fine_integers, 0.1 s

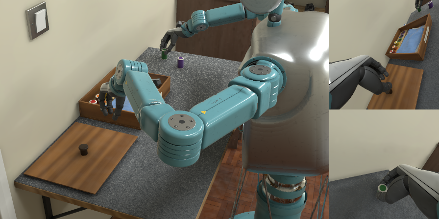R 625 -450 43, 37 37 -85, 71 -70 0, 21, tips 15 29 125, 22 65 125, 3 66 126. L 513 264 153, 10 0 -99, -85 51 -9, 18, tips 15 -31 124, 21 -64 125, 4 -64 125. Base. Camera -25 1221 845, 31 -79 -53, -93 -37 1
62452,-45046,4318,-26225,-10912,-7331,2128,1546,2932,12455,2157,6524,12506,337,6595,12568,51283,26380,15303,-15037,26528,-765,1817,1518,-3056,12405,2123,-6379,12536,402,-6369,12532,0,0,0

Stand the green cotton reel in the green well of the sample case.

62471,-45050,6311,-26224,-10914,-7351,631,1611,4002,12194,2089,6023,12386,370,6160,12419,51280,26383,15307,-15037,26527,-766,1869,1534,-2983,12425,2111,-6407,12585,400,-6364,12536,0,-22,-3
